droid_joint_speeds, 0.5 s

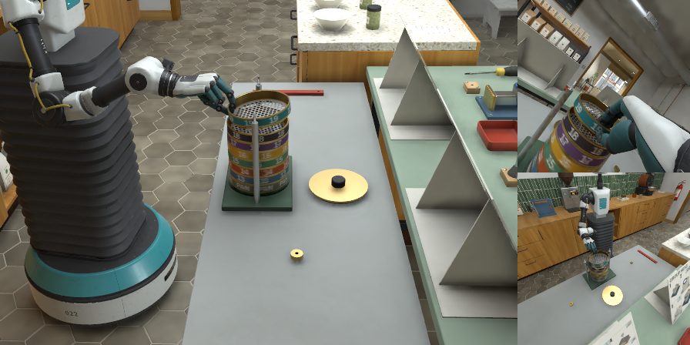R joints 19 22 103 18 -41 8, 628 -335 221, 66 3 -75, 75 -1 66, 0, tips 14 38 124, 23 54 125, 6 53 125, -10 43 56, -22 42 51. Torso joints 328. Base. Camera 977 -1625 878, -18 83 -54, 98 20 -2

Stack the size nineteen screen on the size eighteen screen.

[0.01, 0.01, 0.03, 0.01, -0.16, -0.01, 1.00, -0.003, -0.002, 0.002, 0.000, 0.000, 0.000, 0.000, 0.000, 0.000, 0.000, 0.000, 0.000, 0.000, 0.000, 0.000, 0.000, 0.000, 0.000, 0.000]
